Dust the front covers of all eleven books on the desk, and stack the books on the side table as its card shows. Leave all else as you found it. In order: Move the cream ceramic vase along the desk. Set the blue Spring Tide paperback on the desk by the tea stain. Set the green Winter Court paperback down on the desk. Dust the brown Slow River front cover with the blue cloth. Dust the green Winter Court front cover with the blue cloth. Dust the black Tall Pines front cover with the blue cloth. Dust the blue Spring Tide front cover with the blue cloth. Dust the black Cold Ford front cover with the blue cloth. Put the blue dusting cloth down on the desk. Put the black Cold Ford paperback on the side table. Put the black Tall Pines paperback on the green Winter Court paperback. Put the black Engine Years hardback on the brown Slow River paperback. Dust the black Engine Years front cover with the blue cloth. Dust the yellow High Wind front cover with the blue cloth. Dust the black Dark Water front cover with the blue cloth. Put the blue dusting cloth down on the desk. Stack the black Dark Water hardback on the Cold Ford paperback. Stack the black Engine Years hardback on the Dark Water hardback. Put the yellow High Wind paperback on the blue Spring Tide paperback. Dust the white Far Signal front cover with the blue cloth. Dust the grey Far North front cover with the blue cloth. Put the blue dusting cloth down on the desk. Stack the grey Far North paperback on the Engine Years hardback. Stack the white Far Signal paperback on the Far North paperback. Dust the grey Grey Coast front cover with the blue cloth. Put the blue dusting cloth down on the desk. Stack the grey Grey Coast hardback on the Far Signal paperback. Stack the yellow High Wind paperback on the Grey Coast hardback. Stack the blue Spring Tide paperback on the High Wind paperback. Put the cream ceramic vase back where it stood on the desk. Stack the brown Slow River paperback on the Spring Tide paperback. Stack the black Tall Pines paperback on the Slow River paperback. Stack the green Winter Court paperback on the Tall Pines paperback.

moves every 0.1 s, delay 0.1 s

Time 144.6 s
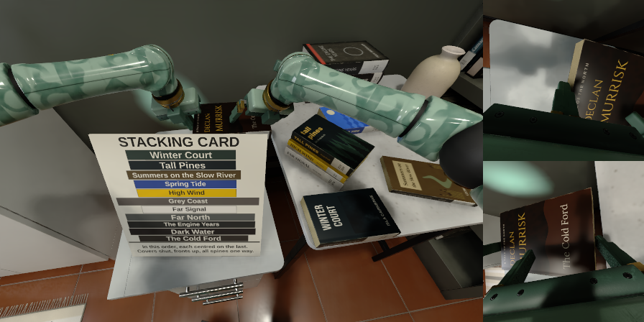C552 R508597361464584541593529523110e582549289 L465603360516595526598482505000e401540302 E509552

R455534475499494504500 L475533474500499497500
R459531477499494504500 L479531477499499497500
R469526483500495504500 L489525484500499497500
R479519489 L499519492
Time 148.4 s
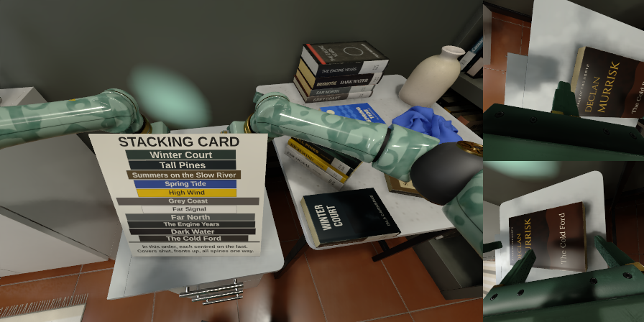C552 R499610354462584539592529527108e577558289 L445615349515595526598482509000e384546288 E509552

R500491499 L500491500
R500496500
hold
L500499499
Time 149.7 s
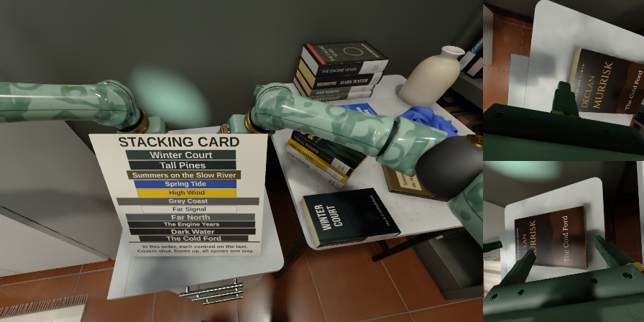C552 R499606354462584539592529528108e577555289 L445612349514595526598483509000e386530291 E509552

Le513472506
Le514474506
L500499499
hold
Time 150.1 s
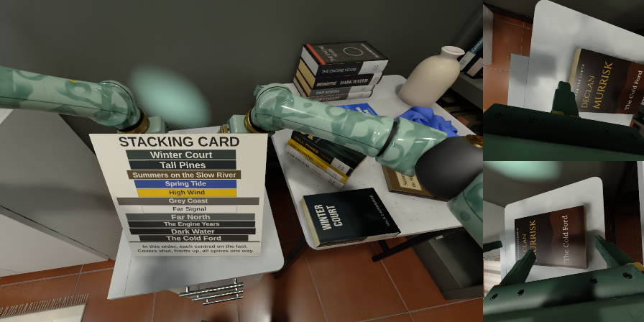C552 R499607354462584539592529528108e577555290 L445612349514595526598483509000e392520294 E509552

hold
hold
hold
R502495500499501500500 L504494502500501500510
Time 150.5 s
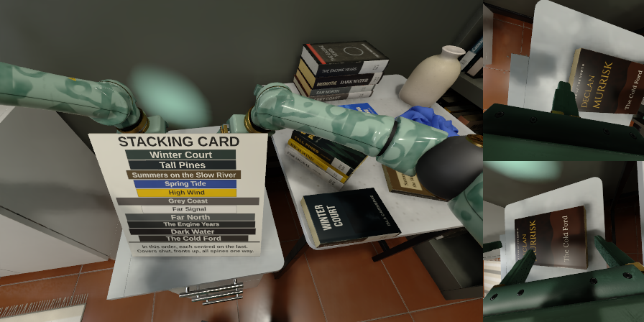C552 R499606354462584539592529528108e578555289 L445612349514596526598483509000e392518294 E509552

R506489501498503500492 L509488505499503499500e499503500
R511480503497506500500 L517477510498506500500e500507502
R515474505496509500490 L523470514498508500509e506508507
R517469506495510500500 L528464517498510500500e512506511
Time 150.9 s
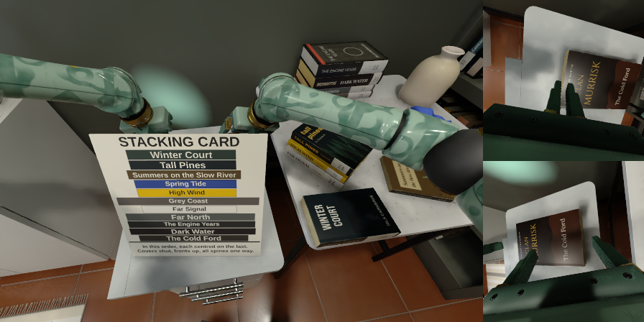C552 R502601355464585538593530521090e579552290 L450605352516596523598483504020e393520295 E509552

R518467506494510500491 L529462518497510500509e518500513
R519467505494511500500 L530461517497511500500e525492515
R520468502494511500488 L531461515497511499513
R521471492493513500500 L534465506497513499500
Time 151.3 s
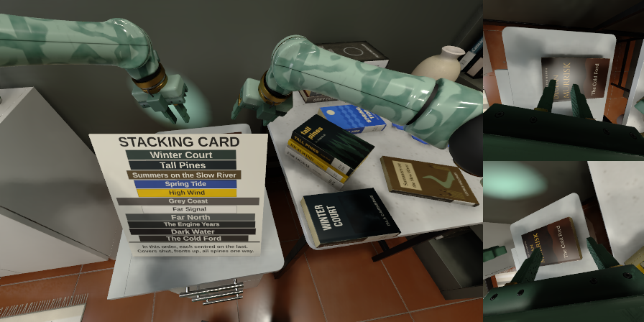C552 R510587357469588536595532504070e581543290 L462590359519597516598483489041e400520300 E509552

R521474480492514500489 L536470496497514500511
R519483466492514500500e523476491 L533480484497514500500
R516492459493513500496 L529489476496513500503
R511498465495509500500 L520496477497509500500
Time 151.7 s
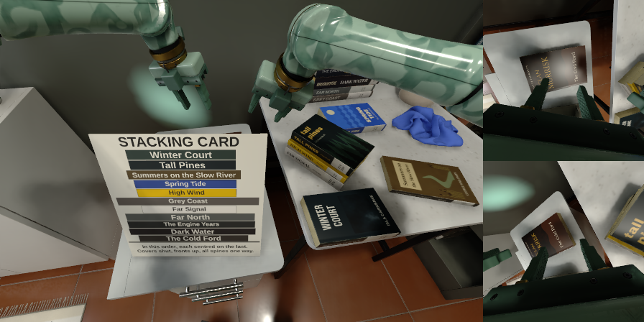C552 R518578348475591533593532482054e588534288 L476579356522597507594481471055e410516304 E509552

R506500477496505500500 L512499484498506500500
R503501488 L505499492
hold
hold
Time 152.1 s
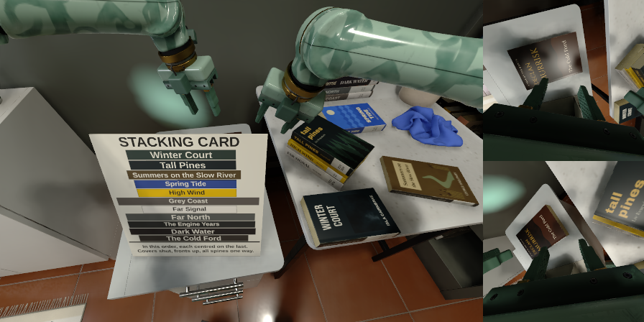C552 R520578339478593531591531474055e594530285 L481579351522598503592481465055e412514304 E509552

hold
B500499500
B500492500
R500499499500501500500 B501478500
B501463500
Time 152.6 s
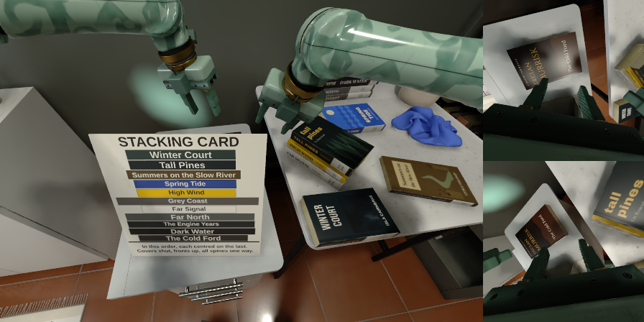C552 R520578339478593530592530474055e595530285 L481579351522597503591480465055e413515304 E509552

B501451500
B502445500
B502444500
B502448500
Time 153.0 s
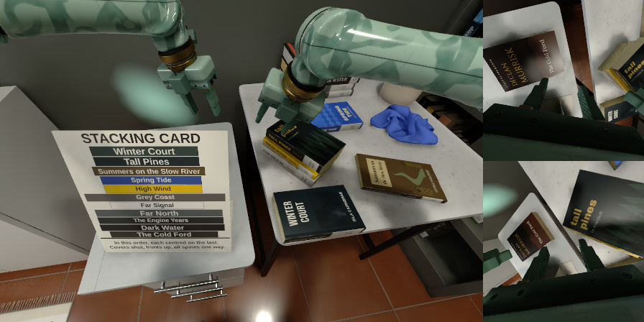C552 R520578339478593530591531473055e594530286 L481579351522597503592480465055e412515304 E509552

B501458499
B501472499
hold
hold
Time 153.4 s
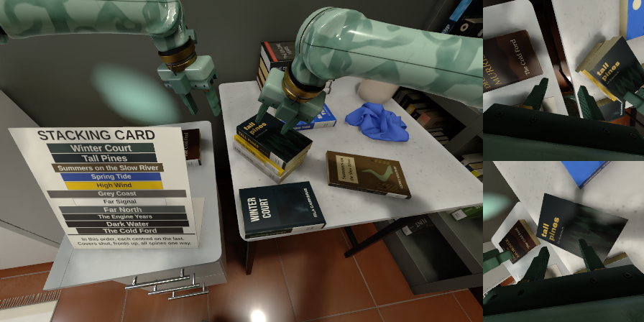C552 R520578339477593530591531473055e593530286 L481579351522598503592481465055e411515304 E509552

hold
hold
hold
R500500500
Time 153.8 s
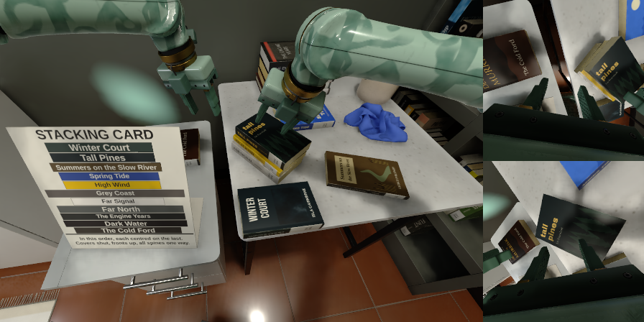C552 R520578339478593530591531473055e594530286 L481579351522598503592481465055e412515304 E509552

hold
hold
hold
R503500497499502500497 L505499500500502500504
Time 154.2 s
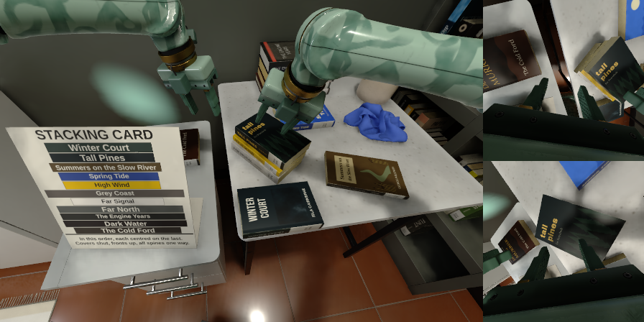C552 R520578339478593530591531473055e594530286 L481579351522598503592481465055e412515304 E509552

R507501495498504500486 L511500500499504500515
R513503491496508500500 L521501500498508500500
R518505487494512500487 L530501501497512500513
R521506484492514501500 L535500501496514500500
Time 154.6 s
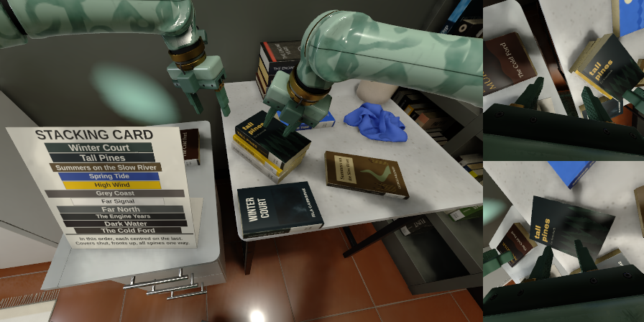C552 R524579337480594528589529464028e596529284 L487579351522598499588480458083e416515306 E509552

R522506483492515501487 L537501501496515500512
R522506483492515500500 L538501501496515499500
R522505484492515500492 L537501502496515499511
R521506484492514500500 L535501502497514500500e546519505
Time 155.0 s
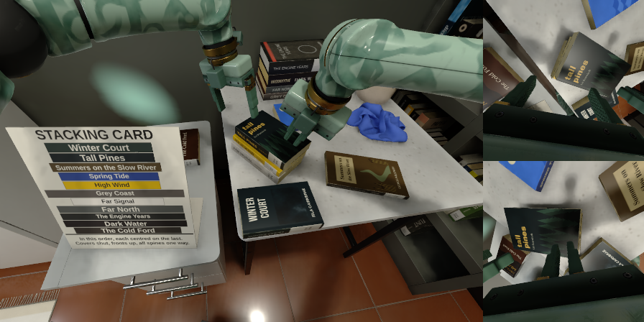C552 R533582330485596522578525443003e602527281 L503580351521597488577476441106e433520311 E509552

R519505485492513500495 L533501502497513500504e545522501
R514504488494510500500 L524501501498509500500e536517500
R509502492496506500500 L515501500499506500500e524510498
R504500496498503500500 L507500500e512505499
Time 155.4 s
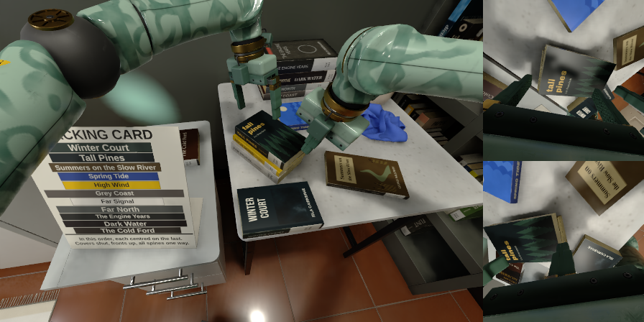C552 R540584324487598515567520429000e607526277 L514580352518596480566473430110e451527312 E509552

hold
R500500499
hold
R500501500 L499500499
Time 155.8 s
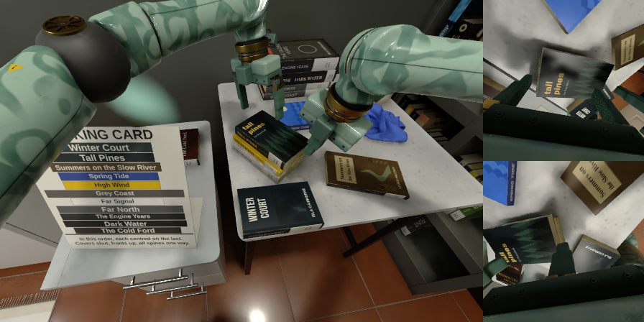C552 R541584324487598514566519427000e608525276 L516580352518596480565473429110e454529311 E509552

R500506501 L500506498
R499512501500501500500 L501513498500501500500e499513501
R499518500 L501519498
R499520501 L500522498
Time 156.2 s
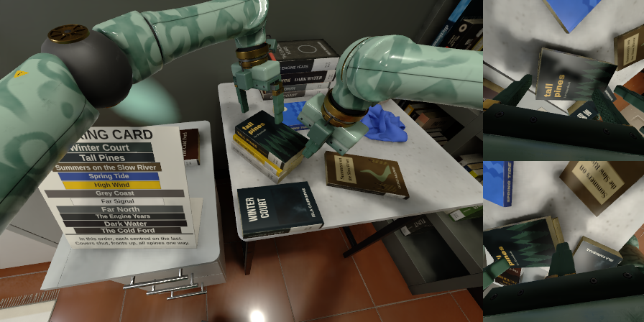C552 R540588324488598514566519427000e607527277 L516584351518596480565473429110e454531312 E509552

R498519501 L501519497
R497515502 L503515497
R496508504 L505508494
R494502506 L506503492
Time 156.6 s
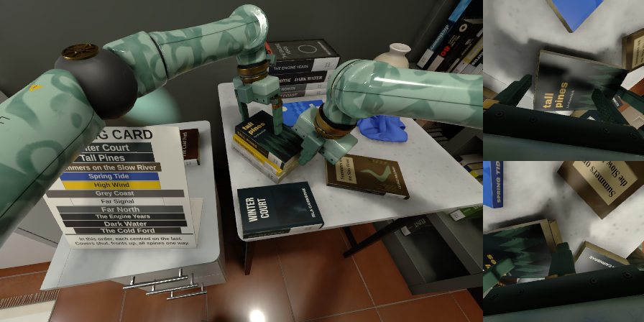C552 R540595325488598514565518427000e606532278 L517592350518596480565473429110e454536312 E509552

R493499507 L506499492
R494499506 L506499493
R494499506 L508498493
hold
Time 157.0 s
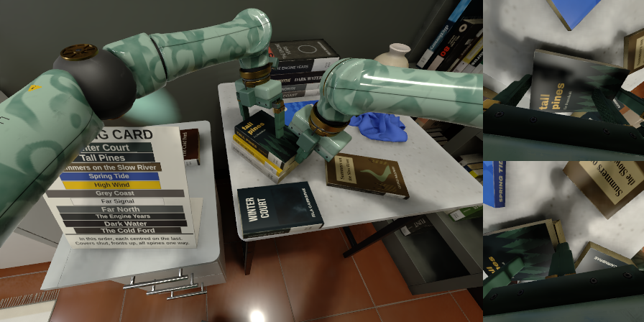C552 R538596327489599512566517427000e604532280 L517592349516597482565476428110e453536312 E509552

hold
hold
R496492503 L508492492
R496485503 L508485492
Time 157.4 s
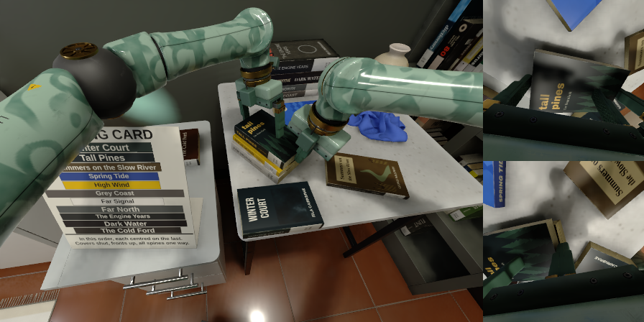C552 R538595327489599512566516427000e603532280 L517592349516597482566476428110e453536312 E509552

R498477504503497502500 L507478492497498497500
R500474506502494502500 L507475491497494497500
R503471509502489502500 L507473490497489497500
R505470511502484502500 L508472489498485497500
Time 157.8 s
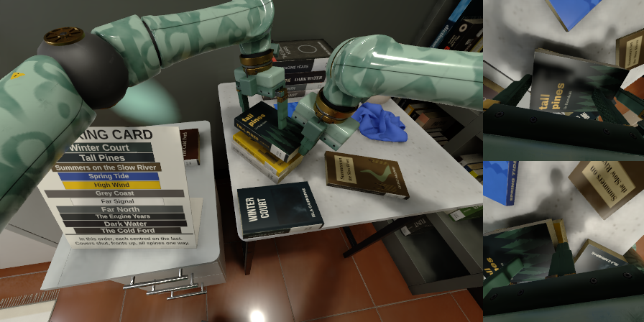C552 R539587328488599511570516431000e604528279 L517583349517597483570476433110e452532312 E509552

R505474508502482502500 L508475484498483496500
R504479503502482502500 L508480479497482496500
R501487495502481502500 L507488471497482496500
R499496487501481502500 L506496463497481496500e474487498
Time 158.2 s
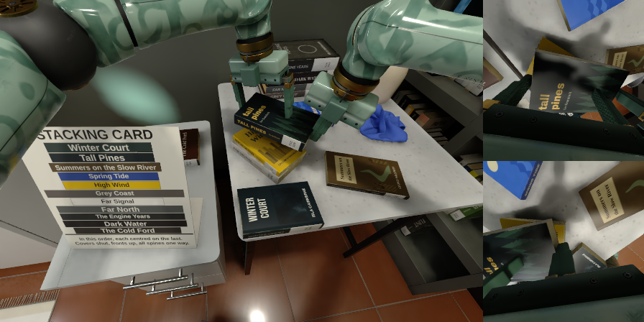C552 R544579330486599508585517451000e606526278 L517575345520597489585477452110e445524312 E509552

R497505478501481502500 L506506454497481496500e473489497
R495511472501481503500 L506512448498482496500
R494516468500480503500 L506516445498482496500
R493516467500480503500 L506516445498481495500
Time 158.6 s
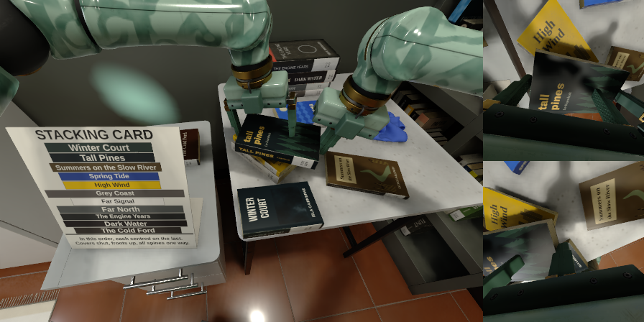C552 R546582320484599504596516475000e611529274 L516579328522597496594477476110e434519311 E509552

R492517466500480503500 L506516445498481495500
R491517466500481504500 L506516446498481495500
R491518469500483504500 L507517452498483496500
R490518474499486503500 L508517462499487496500
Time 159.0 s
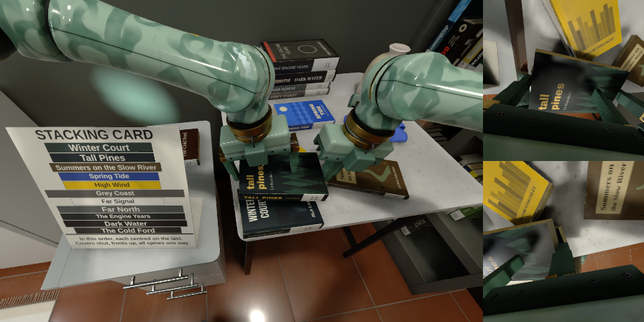C552 R546590308484599500599516502000e616535270 L514587306524597501597476502110e431514309 E509552

R490518483499491503500 L508517477500492496500
R491516490 L508515490500496495500
R491510494499498504500 L508508497
hold
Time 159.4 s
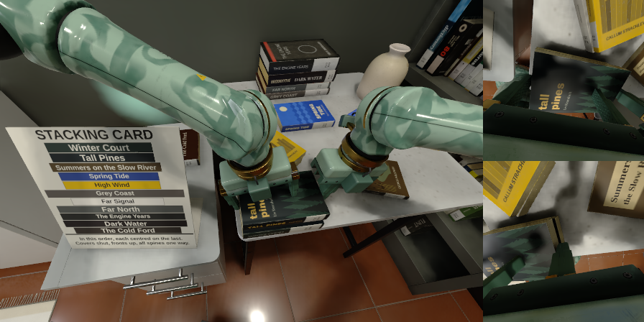C552 R546598303484599498598516512000e617540268 L514595298523597503596476512110e435514309 E509552

hold
hold
hold
R492500497 L508499502
R491502497 L508501502
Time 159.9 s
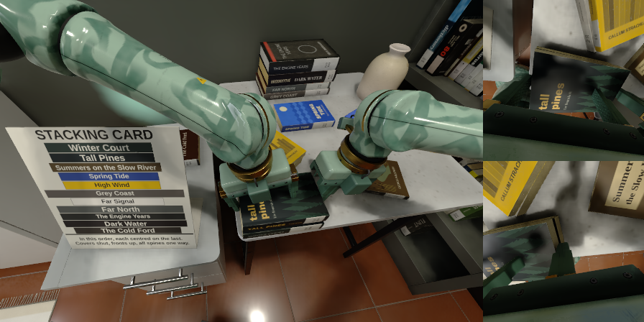C552 R546599303484599498598516512000e617541268 L514595297523597503596476512110e435514310 E509552

R491503497 L508503501
R491504496 L508503501
R492504496 L508502501
R492504496 L508502502
